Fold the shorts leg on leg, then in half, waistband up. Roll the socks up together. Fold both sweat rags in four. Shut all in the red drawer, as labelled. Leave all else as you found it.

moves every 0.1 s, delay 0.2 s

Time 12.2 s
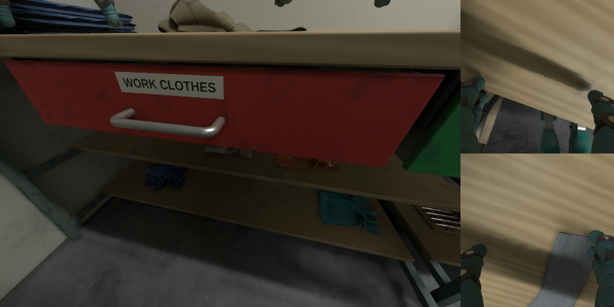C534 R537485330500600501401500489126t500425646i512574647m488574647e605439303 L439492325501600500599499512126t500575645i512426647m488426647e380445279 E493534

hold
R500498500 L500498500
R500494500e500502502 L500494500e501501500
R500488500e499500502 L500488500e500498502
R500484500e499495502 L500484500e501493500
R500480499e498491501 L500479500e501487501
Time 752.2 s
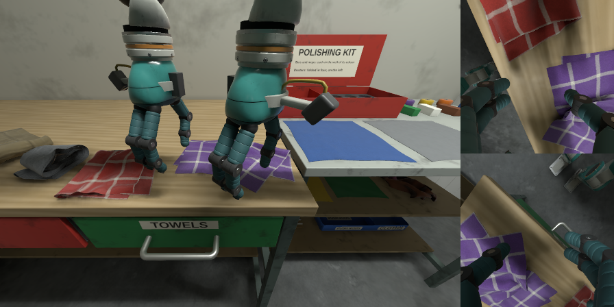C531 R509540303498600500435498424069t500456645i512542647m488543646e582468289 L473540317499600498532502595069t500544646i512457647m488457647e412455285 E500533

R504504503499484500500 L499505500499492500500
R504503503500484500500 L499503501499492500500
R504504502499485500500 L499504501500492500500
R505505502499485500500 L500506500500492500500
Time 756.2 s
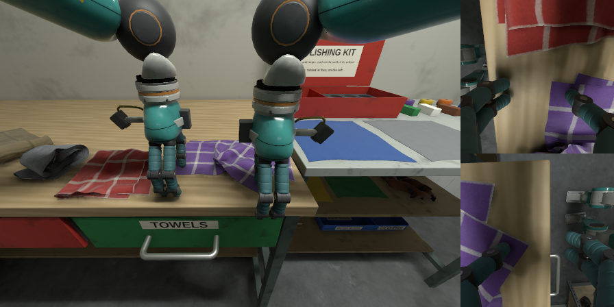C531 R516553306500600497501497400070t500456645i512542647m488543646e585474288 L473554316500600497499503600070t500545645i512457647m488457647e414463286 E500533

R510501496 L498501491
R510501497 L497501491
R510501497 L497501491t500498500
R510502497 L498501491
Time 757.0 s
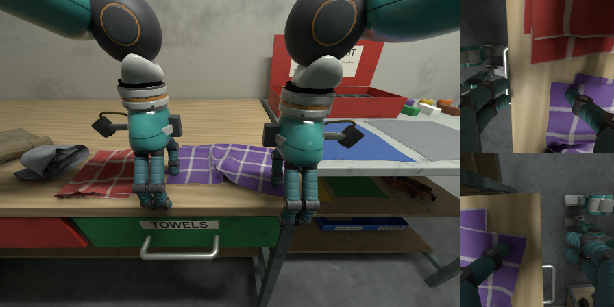C531 R524553303500600497501497400070t500455645i512542647m488543646e593474285 L471554308500600497499503600070t500545645i512457647m488457647e409462284 E500533

R511502498 L498502490
R512502498 L499501490
R512502498t500501500 L499501489
R510502499 L499501491t500498501
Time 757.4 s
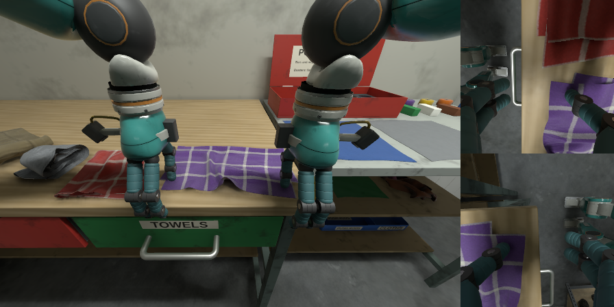C531 R528553302500600497501497400070t500456646i512542647m488543646e597473283 L471554304500600497499503600070t500545645i512457647m488457647e408462284 E500533

R508502499t500501500 L500501493
R506502500 L500502496
R503502500 L500502498t500497500
hold
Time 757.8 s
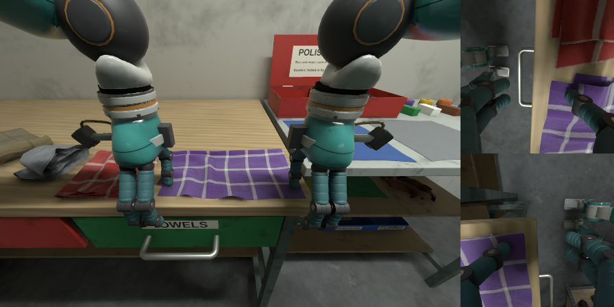C531 R532553301500600497502497400069t500456646i512542647m488543646e600472282 L471554301500600497499503600070t500545646i512457647m488457647e407461283 E500533

hold
hold
R501503498501501500500 L499503497501500501500
R501503495504501500500t500500499 L499504495504500501500
R501504492507500499500 L500505493507500500500
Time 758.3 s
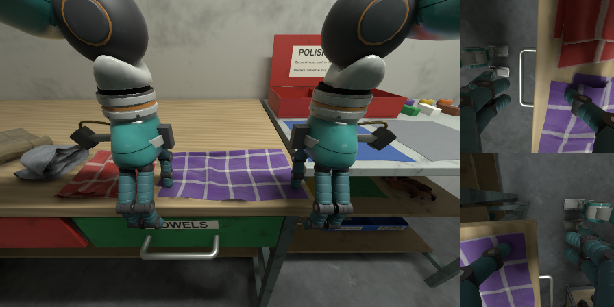C531 R533553301500600497501497400069t500456646i512542647m488543646e601472282 L471554300500600497499503600069t500544646i512457647m488457647e407461283 E500533

R501505491509500499500 L500505491508500500500
R500504492510500500500 L499505492510500500500
R500502494511500500500 L499504494511500500500
R500501498512500500500t500501501 L500502497512500500500
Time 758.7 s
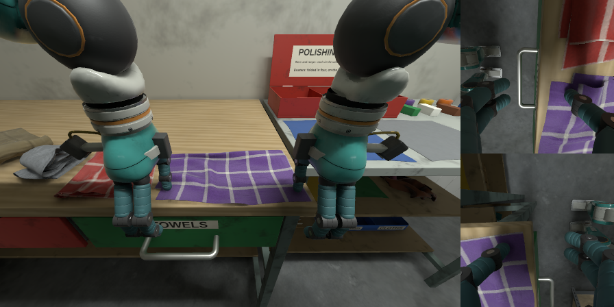C531 R533554299500600507501507400070t500456645i512542647m488543646e602473281 L471555298500600507499493600069t500544646i512457647m488457647e406461283 E500533

R500500501513500500500t500500501 L501501500513500500500
R500502502514500500500 L501501503514500500500t500501500e504505501
R500504503514500500500 L500503504514500500500t500502500
R500505505514500500500 L500505505514500500500
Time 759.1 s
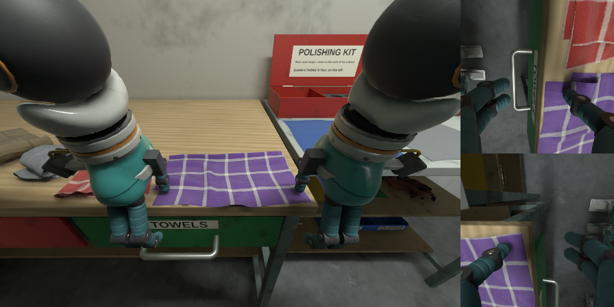C531 R534555298500596528501528404069t500456646i512543647m488543646e604475279 L471556297499596528499472596068t500542646i512457647m488457647e406464282 E500533

R500507506513500500500 L500507506513500500500
R500507506514500500500 L501506506514500500500
R499506505514500500500 L500506505514500500500
R500507503512500500500 L500507504512500500500
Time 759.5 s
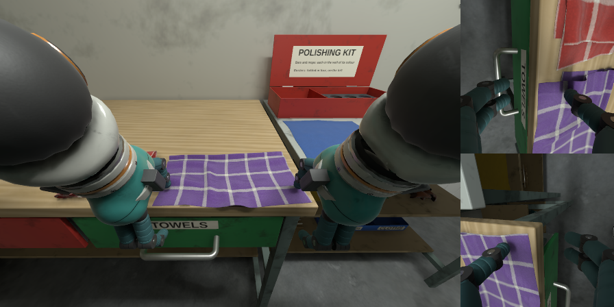C531 R533557301500589545501545411069t500456646i512543647m488543646e603480279 L471558299499589545499455589069t500544646i512457647m488457647e407469283 E500533

R500508503510500500500 L500507503510500500500e507514502
R500508501507500500500 L500507501507500500500
R500506501504500500500 L500506500504500500500
R500502501502500500500 L500503500502500500500
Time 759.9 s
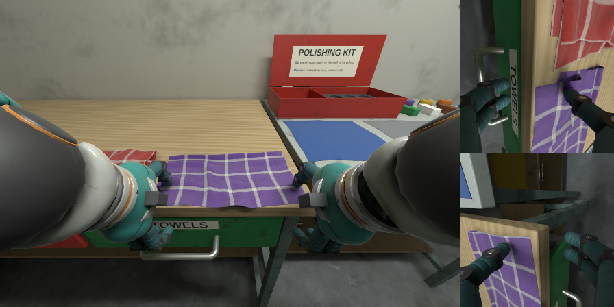C531 R533560303500579561501561421069t500456646i512543647m488543646e602488278 L471561302499579561499439579069t500544646i512457647m488457647e409477283 E500533

R500501500 L500501500
hold
hold
hold
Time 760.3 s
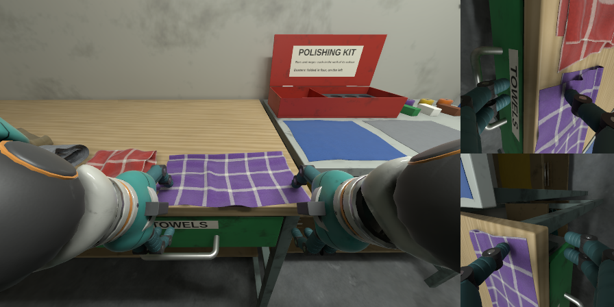C531 R533561303500577564500564423070t500456646i512543647m488543646e602489277 L471562302499577563499437577070t500544646i512457647m488457647e410478283 E500533

R500500498t500504500i500496500m500496500 L501500500501500500500t500496500i500504500m500504500
R500500497501499500500t500512500i500488500m500488500 L502499500t500488500i500512500m500512500
R500499497i500488500m500488500 L501498499501500500500i500512500
R500499496t500508500i500488500m500488500 L501498498t500488500i500512500m500512500
R500499496t500497499i500488500m500488500 L500499497t500487500i500512500m500513500
R500499496t500502499i500499500m500499500 L500499497t500497499i500502499m500502499
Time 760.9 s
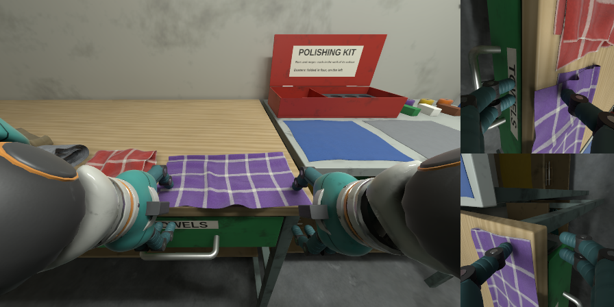C531 R533560302499576565501565424056t500461646i512534647m488534647e602489277 L471561302499576565499435576055t500537646i512466647m488466647e410478283 E500533

R500499497t500509498i500497499m500497499 L500500497t500488497i500507498m500507498
R500498497t500503500i500497500m500497500 L500500497t500480494i500513496m500514496
R500497497t500509500i500495500 L500499497
R500498496t500511500m500496500 L500499497t500489497i500506499m500507498
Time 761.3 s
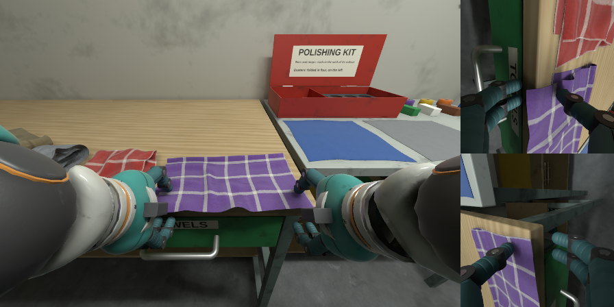C531 R533560301499577564501564423047t500463645i512527647m488527646e602489277 L471560301499576565499435576041t500532646i512473646m488473646e410478283 E500533

R500498497t500512500i500496500m500496500 L499500498t500493499i500504500m500505499
R500498497t500504499i500495499m500495499 L499501498t500499501i500499501m500500501
R500499497t500512496i500488497m500488497 L499500497i500499501
R500499496t500504499i500498500m500498500 L500499497t500498501i500500501m500500501
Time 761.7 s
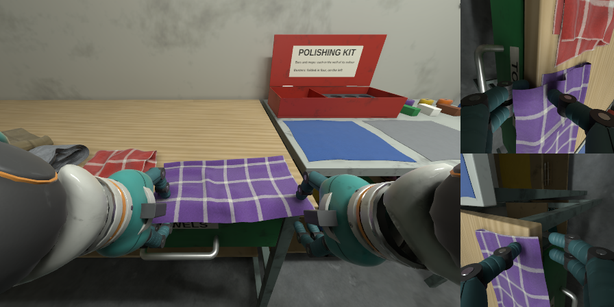C531 R533558299499576565501565424031t500473646i512522646m488522646e602489277 L471559300499576565499435576022t500521643i512482645m488482645e410478284 E500533

R500498496t500511497i500494498m500494498 L500499498t500496500i500502501m500502500
R500499496t500501501i500500501m500501501 L500499498t500495499i500503500m500503499
R500499498t500505499i500496499m500496499 Lt500494498i500505499m500505499
Ri500497500m500497500 Lt500493498i500505499m500505499
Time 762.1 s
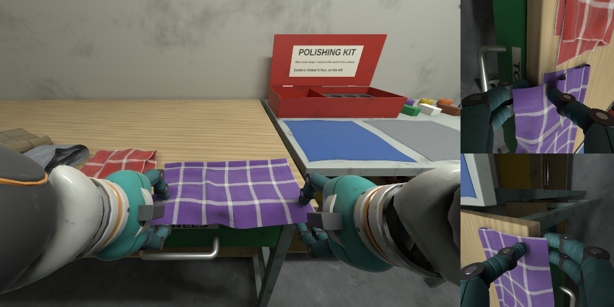C531 R533557297499576564501564424020t500479644i512516645m488516645e602489277 L471559298499576565499435576022t500521645i512482646m488482646e410478283 E500533

Rt500502500i500498500m500498500 L500500500t500494498i500505499m500505499
Rt500500501i500500501m500500501 Lt500496500i500502500m500502500
Rt500498501 Lt500499501i500500501m500500501
Lt500500501i500498501m500498501
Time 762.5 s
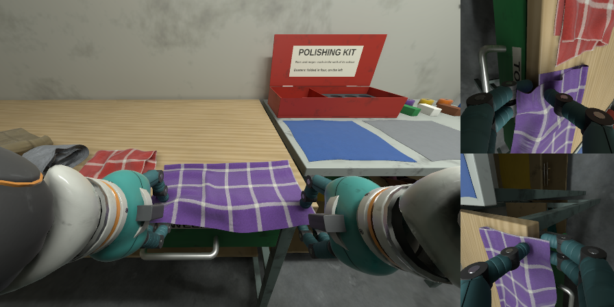C531 R533557297499577564501564423013t500482643i512512645m488513645e602489277 L471558298499576565499435576013t500517643i512487645m488487645e410478283 E500533

hold
Rt500499501 Lm500499501
Rt500501500 Lt500499500i500501500m500501500
R500498500t500507498i500495498m500495498 L500499499t500493498i500505499m500506499
R500496500500501500500t500515495i500489496m500489496 L501497497499500500500t500486494i500511496m500511496
R499495500t500518492i500486494m500486494 L502495495t500485494i500511496m500511496
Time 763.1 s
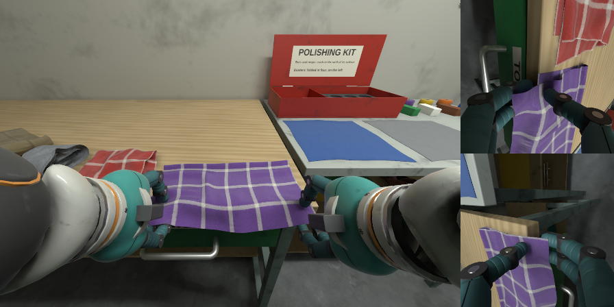C531 R533557297499577564501564423016t500480645i512513646m488513646e602489277 L471558298499576565499435576013t500517644i512487646m488487646e410478283 E500533

R497495498t500514494i500488496m500488496 L503495493t500488495i500509496m500509496
R498496498t500509496i500491497m500491497 L503496492t500491497i500507498m500507498
R500497499 L502497494t500491496i500508497m500508497
R500497499t500509496m500491497 L501498497t500490496i500509497m500509497
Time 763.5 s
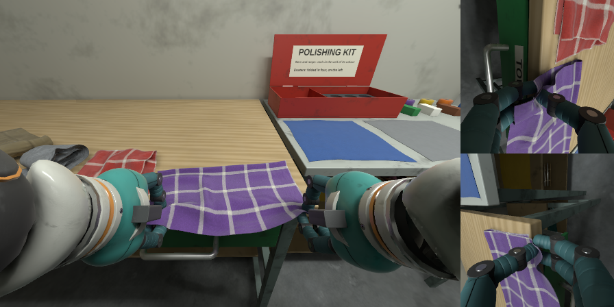C531 R533555297500576564500564424000t500493640i512503642m488504642e602489277 L472556296499577564499436577000t500506641i512494643m488494643e410478284 E500533

R500498499t500510496i500493497 L500498499t500489495i500510496m500510496e503496501
R500499500i500492497
Rm500491496 Lt500488494m500511495
Rt500511495i500491496m500490496 Li500511495
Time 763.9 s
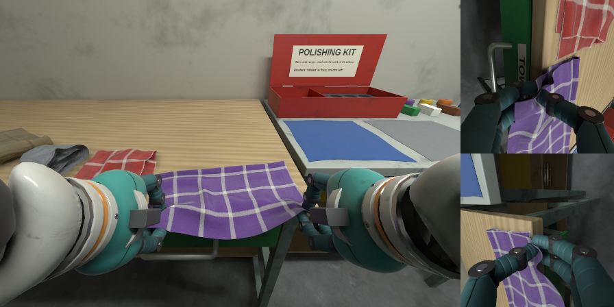C531 R533554296500576564500564424000t500493641i512502643m488503643e601488278 L473555294499577564499436577000t500506641i512495644m488494644e411477284 E500533

hold
hold
Rt500512494i500491496m500489495
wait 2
L500500499t500490495i500509496m500509496
L500501498t500499499i500501499m500501499
L501502498t500509503i500492502m500492502
L500502498t500512504i500488503m500489503
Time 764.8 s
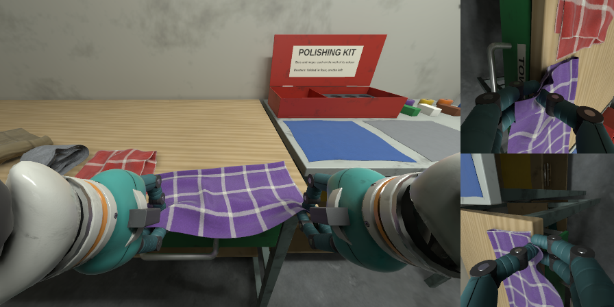C531 R533554296500576564500564424000t500493642i512501644m488503644e602488278 L473555294499577564499436577000t500506642i512495644m488494644e412477284 E500533

L500502497t500513504i500488502m500488502
L500503496t500507502i500493501m500494501
L501503495t500502500i500498500
L501502493
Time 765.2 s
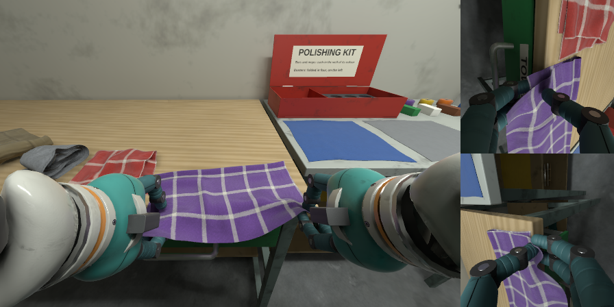C531 R533554296500576564500564424000t500493642i512501644m488503644e602488278 L473556293499577564499436577014t500516645i512485646m488485647e412478284 E500533

L501502492
L501501493
hold
L500500499
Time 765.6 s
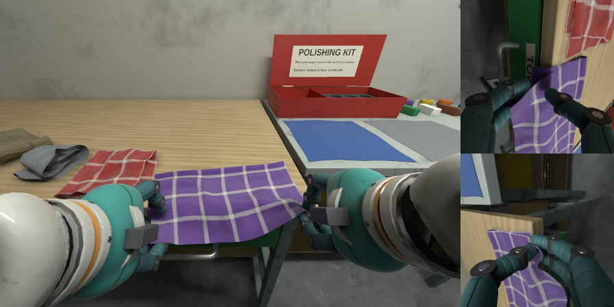C531 R533554296500577564500564423000t500493642i512501644m488503644e602488278 L473557290499577564499436577018t500518645i512483646m488483647e413481284 E500533

hold
hold
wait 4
L502498498t500496500i500505500m500505500
L503496496500501500500
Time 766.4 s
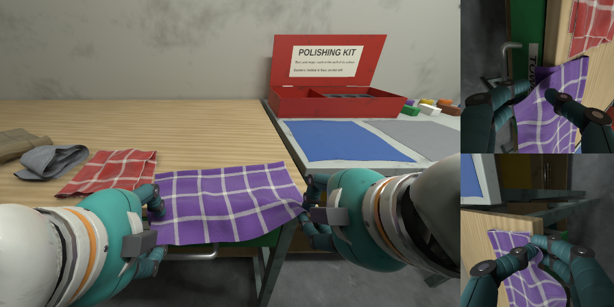C531 R533554296500577564500564423000t500493642i512501644m488503644e602488278 L473557289499577564499436577018t500518645i512483646m488483647e413481284 E500533

L503496495t500496500i500505500m500505500
L503496495t500496500i500505500m500505500
L503496495t500496500i500505500m500505500
L502496496t500496500i500505500m500505500
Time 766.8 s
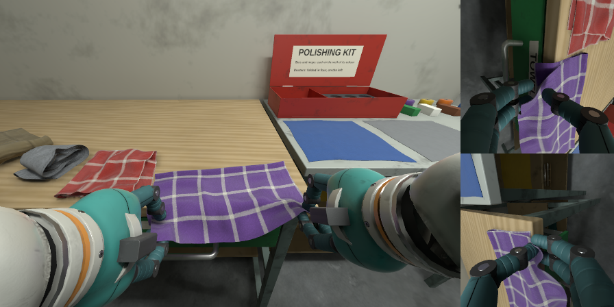C531 R533554296500577564500564424000t500493642i512501644m488503644e602488278 L474555288500577564500436577009t500514645i512488647m488488647e414481284 E500533

L501497498t500496500i500505500m500505500
L500498499t500496500i500505500m500505500
Lt500496500i500505500m500506500
Lt500496501i500505500m500506500
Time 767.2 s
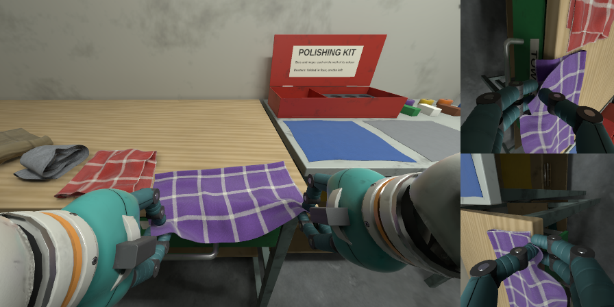C531 R533554296500577564500564423000t500493642i512501644m488503644e602488278 L475554286500577564500436577000t500509645i512493647m488493647e415482285 E500533

Lt500495500i500505499
Lt500494499i500505499
Lt500493497i500507498m500508497
Lt500485492i500513494m500514493
Lt500478487i500519490m500520489
Lt500476486i500520489m500520489
hold
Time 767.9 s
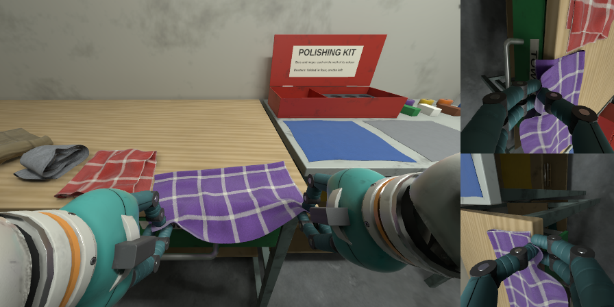C531 R533554296500577564500564423000t500493642i512501644m488503644e602488278 L475554286500577564500436577000t500507646i512497648m488497648e415481285 E500533

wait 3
R500496501499500500500 L499496503
R500491503 L498492507
R501486505499500500500 L497488510499499500500e494482501
R501483506498500500500 L497485512
